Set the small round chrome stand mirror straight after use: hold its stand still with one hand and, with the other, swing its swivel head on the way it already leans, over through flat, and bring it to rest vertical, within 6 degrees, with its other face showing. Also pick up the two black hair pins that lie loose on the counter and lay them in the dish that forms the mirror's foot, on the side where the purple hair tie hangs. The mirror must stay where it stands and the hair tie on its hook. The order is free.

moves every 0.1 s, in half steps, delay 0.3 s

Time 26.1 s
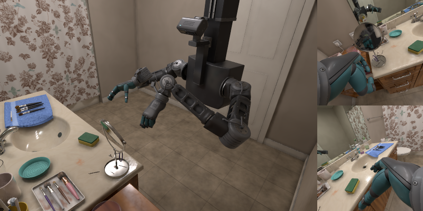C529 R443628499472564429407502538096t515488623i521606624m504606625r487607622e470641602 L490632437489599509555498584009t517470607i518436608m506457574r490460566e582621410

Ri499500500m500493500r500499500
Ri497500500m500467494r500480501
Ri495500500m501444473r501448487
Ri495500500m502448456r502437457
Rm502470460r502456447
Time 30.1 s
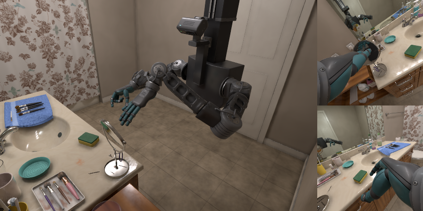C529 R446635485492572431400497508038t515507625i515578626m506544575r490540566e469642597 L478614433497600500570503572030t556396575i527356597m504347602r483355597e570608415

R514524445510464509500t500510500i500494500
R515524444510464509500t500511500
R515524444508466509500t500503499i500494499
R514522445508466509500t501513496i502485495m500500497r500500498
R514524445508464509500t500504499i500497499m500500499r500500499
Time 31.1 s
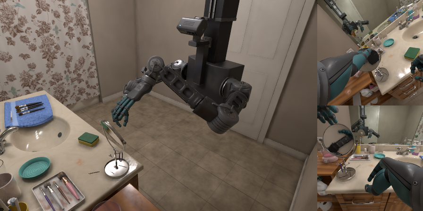C529 R455648457519584450417486446000t515534622i517555623m506544573r490540564e468641580 L476610433498600497573504569030t556396575i527356597m504347602r483355597e568606416

R516524445502464513500m500500501
R515524447502466513500
R515524447501468514500
R515522449499470513500 L500500500
R512518460499476510500
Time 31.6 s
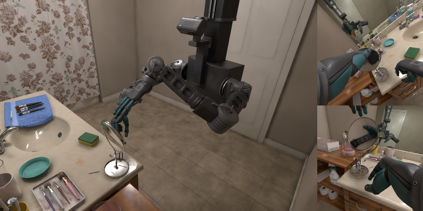C529 R459655442523589460441480422008t515530625i515563625m506544574r490540566e468638568 L476610433498600497573504569030t556396575i527356597m504347602r483355597e568606416

R508512473499482507500
R503508487499490504500
R501504496
hold
hold
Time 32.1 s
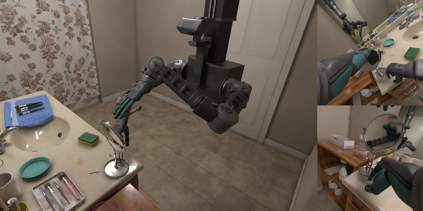C529 R461659432524591465462476411008t515530625i515563625m506544574r490540566e471637559 L476610433498600497573504569030t556396575i527356597m504347602r483355597e568606416

R496508489
R490518475
R488526462
R486530458
R489532467
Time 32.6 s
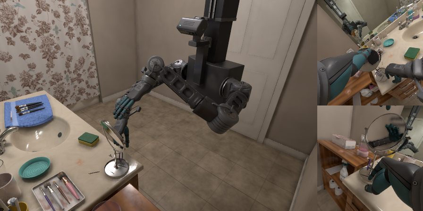C529 R461661431524591465462476411008t515530625i515563625m506544574r490540566e472637556 L476610433498600497573504569030t556396575i527356597m504347602r483355597e568606416

R493530478501500501500
R495526490
R498518496500500500500
R500512500
hold
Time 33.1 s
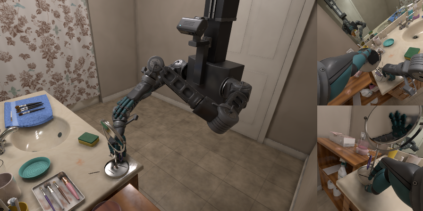C529 R458668422524591466462476410008t515530625i515563625m506544574r490540566e476638548 L476610433498600497573504569030t556396575i527356597m504347602r483355597e568606416

Rt499499500
hold
Rt499504500i501495500
Ri500495500
Ri500495500
Rt498503500i500495500
Rt499503500i501495500
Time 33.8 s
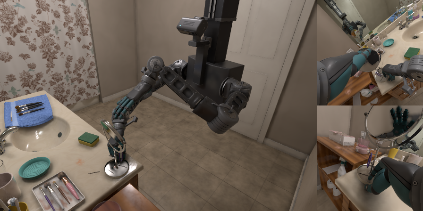C529 R458669422524591466462476411005t516533624i516561626m506544574r490540566e477638548 L476610433497600497573504569030t556396575i527356597m504347602r483355597e568606416

Ri501494500
Rt500503500i501493499
Rt500499500i501495499
Rt500505498i501491496m500500499r500500499
Rt501510496i502486494m500500497r500500497
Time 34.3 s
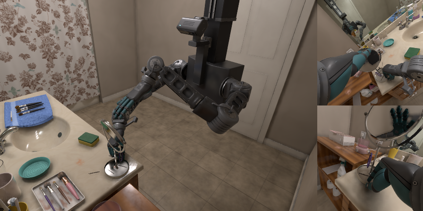C529 R458669422523591465462475411000t515537624i516556627m506544574r490540566e477638548 L476610432497600497573504569030t556396575i527356597m504347602r483355597e568606416

R503506503t501513495i502484493
Rm500500497r500500497
R503508503m500500497r500500497
Rm500500497
Rm500500497r500500497
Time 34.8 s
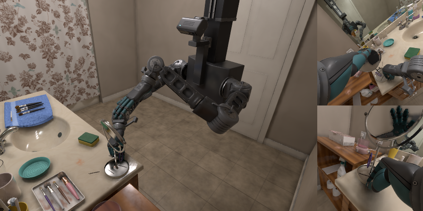C529 R458669422523591465462475411000t515539623i516553625m506544571r490540563e477638548 L476610432497600497573504569030t556396575i527356597m504347602r483355597e568606416

hold
Rm500500497r500501497
L499502499
L488508489
Rm500500497r500501498 L476512479501500499500
L464512465507500493500
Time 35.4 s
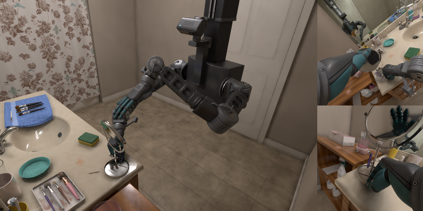C529 R458669422523591465462475411000t515539623i516553625m506544566r490541558e477638548 L476610432497600497573504569030t556396575i527356597m504347602r483355597e568606416

L455508457513500488500e470478522
Rm500501499r500501499 L453512456519502482500
L458518460521500479500
L469528472523500477500
L481536483521500476500
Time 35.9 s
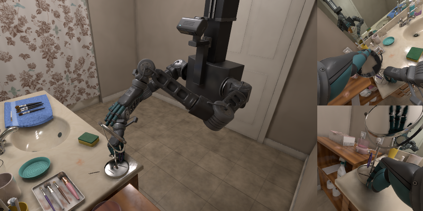C529 R458669422523591465462475411000t515539623i516553625m506544563r490542556e477638548 L467613424506600506573491568030t556396575i527356597m504347602r483355597e562603420

L494536492519500479500
L500524500515500486500m500499499
L503494503
L506466505497500503500
L524450524488500511500m500500501
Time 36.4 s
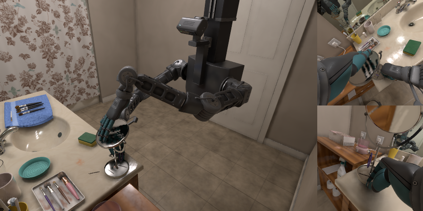C529 R458669422523591465462475411000t515539623i516553625m506545563r490543555e477638548 L463620420525594524569466564030t556396575i527356597m504347602r483355597e553600430

L547448544484500515500
L563450556483500517500e552512450
L567452560484500518500e559488451
L569466564484500518500e565474453
L569484564484500518500e565470459
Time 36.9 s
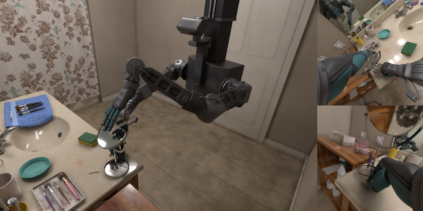C529 R458669422523591465462475411000t515539623i516553625m506545563r490543555e477638548 L470609427516598514571479567030t556396575i527356597m504346602r483355597e560600423

L566518564484500515500e560486465
L560546559485500514500e551508470
L542572540488500513500e535530478
L518582519491500510500e526538483
L491578492493500507500e514538491
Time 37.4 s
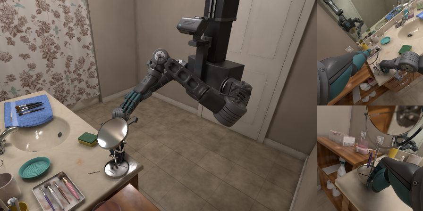C529 R458669422523591465462475411000t515539623i516553625m506545563r490543555e477638548 L487608443500600499573501568030t556396575i527356597m504346602r483355597e575596412

L469562472496500504500e508528494
L456522459497500503500
L453480456
L461460463
L470462471m500503503
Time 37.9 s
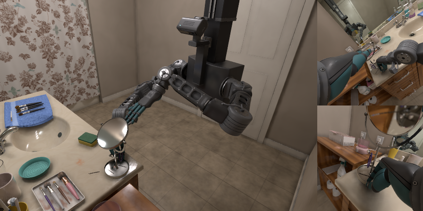C529 R458669422523591465462475411000t515539623i516553625m506545563r490543555e477638548 L484624440493600493573510568030t556396575i527356597m504346602r483355597e579603410

L479472479m500500499
L484482485m500502501
L491492492m500498497
Lm501497496
L500500500m501496495
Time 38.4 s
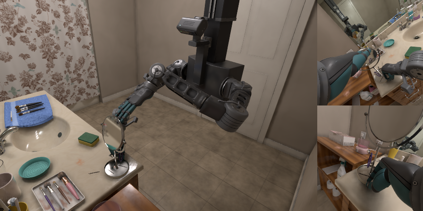C529 R458669422523591465462475411000t515539623i516553625m506545563r490543555e477638548 L476616432493599493573510568029t556396575i527356597m504349605r483355597e575600412

Lm501496496
hold
Lm500498498
Lm499500500
L500500500
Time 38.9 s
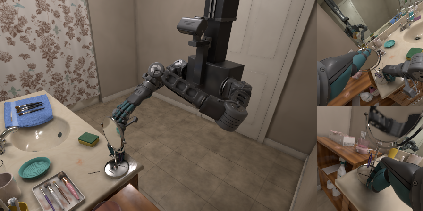C529 R458669422523591465462475411000t515539623i516553625m506545563r490543555e477638548 L475616432492599493573510568031t556396575i527356597m505345600r483355597e575600412

L498498496500498500500m499501501
L497496495m500501501
L499498499m500501501
L506498508
L520496520
L536492532
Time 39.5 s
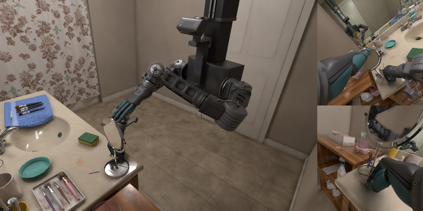C529 R458669422523591465462475411000t515539623i516553625m506545563r490543555e477638548 L475615431492599493572511568030t556396575i527356597m504346602r483355597e574600412

L548488545e518490492
L550486547e517484493
L544488541e512488495
L529492528e504496498
L512498513
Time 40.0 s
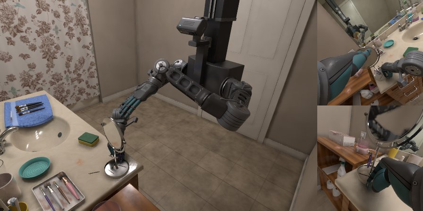C529 R458669422523591465462475411000t515539623i516553625m506545563r490543555e477638548 L484613440492599493572511568030t556396575i527356597m504347602r483355597e577598411

hold
hold
R501500501500500500500
hold
hold
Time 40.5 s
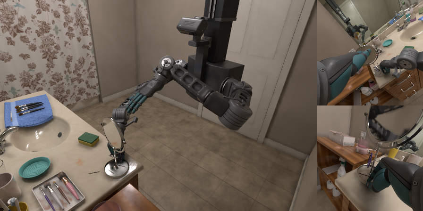C529 R458669422523591465462475411000t515539623i516553625m506545563r490543555e477638548 L487612443492599493572511568030t556396575i527356597m504347602r483355597e578597411

hold
Rt501507498i501492497 L507498498
Rt500501500i500499500 L515498498
Rt500498500i500502500 L522498496
R501498501t500496500i499504500 L527498494
R502488507503500500500t500492500i499509500m500500502r500499502 L534496492
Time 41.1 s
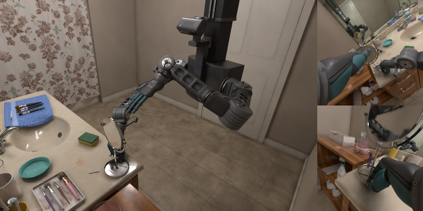C529 R458669422523591465462475411000t515539623i516553625m506545563r490543555e477638548 L489611443492599493572511568030t556396575i527356597m504347602r483355597e579597410

R505474518i499510500m500501504r500499505 L536494492
R510462541t500495501m500499507r500499505 L539494492
R514454563501502499500i499503500m500497506r500499505 L539494492
R505456582501506499500m500498505r500499505 L535496494
R494460591503510500500m500499504r500499505 L529496494
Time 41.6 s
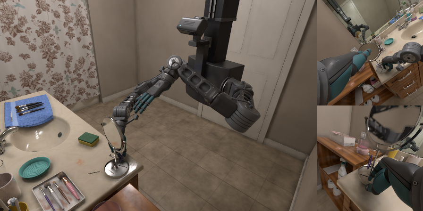C529 R459665426523591466462476411009t515531624i515564625m507545567r490542559e474638552 L497610441492599493572511568030t556396575i527356597m504347602r483355597e586598408

R485464596504514498500 L522496493
R483464595504516498500e477488586 L517498496
R480466595504516498500m500501502r500500501e481484588 L510500498
R482466596504514498500e487482587
R482468596504514498500 L500500500
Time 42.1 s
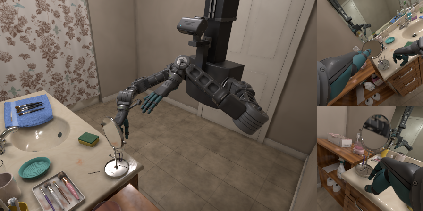C529 R458654449520592465453478415008t515530624i515564625m507543573r490540565e467637574 L504609439492599493572511568030t556396575i527356597m504347602r483355597e592599406

R482466596504514498500
R482466596504514498500
R480466595506514500500
R480466595506516500500
R482466593504516498500
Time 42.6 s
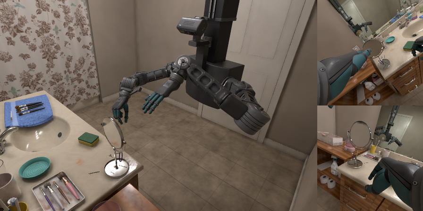C529 R454645474516592466442481421009t515530624i515564625m507544574r490540566e465632597 L505609439492599493572510568030t556396575i527356597m504347602r483355597e592599405

R484468590503514500500
R485470583503512500500
R487476566503510500500e516466554
R490484547504508498500
R494490524
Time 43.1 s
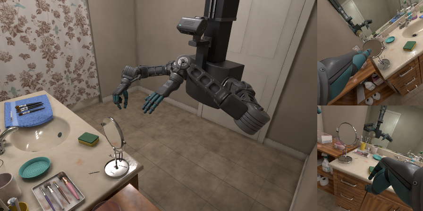C529 R449637498511593466431483429009t515530624i515564625m507544574r490540566e469625618 L505609439492599493572510568030t556396575i527356597m504347602r483355597e592599405

hold
hold
hold
hold
B500498505
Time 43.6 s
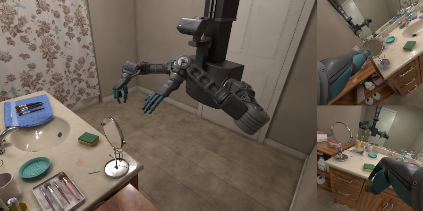C529 R448634504511594468429485431009t515530624i515564625m507544574r490540566e471622623 L505609439493599493572510568030t556396575i527356597m504347602r483355597e592599406

B501495515
B502492527
B502489538
R500500500 B502486548
B503483557
B503480564
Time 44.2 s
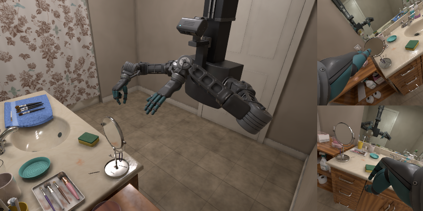C529 R448634499513594468433485428009t515530624i515564625m507544574r490540566e463622617 L509609437493599492568510572030t556396575i527356597m504347602r483355597e599599408

B501477571
B500475576
B500474580
B498473582
B496473583
